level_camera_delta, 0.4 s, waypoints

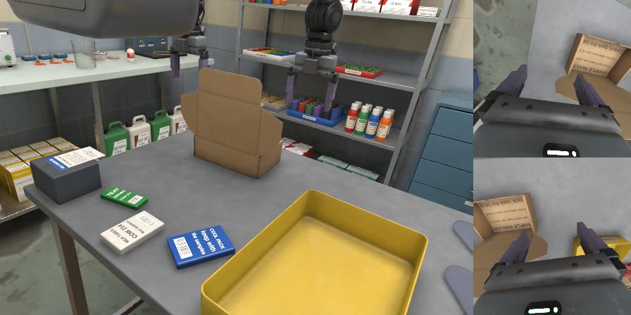R 206 220 798, 0 100 -1, 87 0 -49, 94. L -135 218 990, 0 100 0, 87 0 -49, 94. Base. Camera 451, 3 45 89, 100 -7 0

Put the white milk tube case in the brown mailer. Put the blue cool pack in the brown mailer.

R500500500500500500499 L500500500 B464494508
